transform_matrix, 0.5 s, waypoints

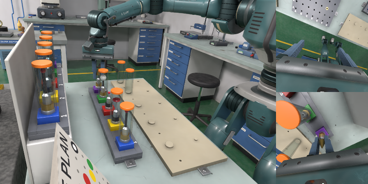R 543 -381 936, 0 0 -100, 86 -50 0, 17. L 370 251 1159, 0 0 -100, 0 -100 0, 110. Base. Camera 794 304 1213, -49 -76 -42, -86 51 8
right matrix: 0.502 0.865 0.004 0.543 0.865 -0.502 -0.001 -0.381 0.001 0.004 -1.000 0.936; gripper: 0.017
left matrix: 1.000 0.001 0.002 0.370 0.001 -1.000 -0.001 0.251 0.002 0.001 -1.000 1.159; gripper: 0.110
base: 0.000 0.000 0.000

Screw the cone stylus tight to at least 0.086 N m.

right matrix: 0.502 0.865 -0.005 0.543 0.865 -0.502 -0.004 -0.381 -0.005 -0.002 -1.000 0.930; gripper: 0.032
left matrix: 1.000 0.001 0.000 0.370 0.001 -1.000 0.000 0.251 0.000 0.000 -1.000 1.159
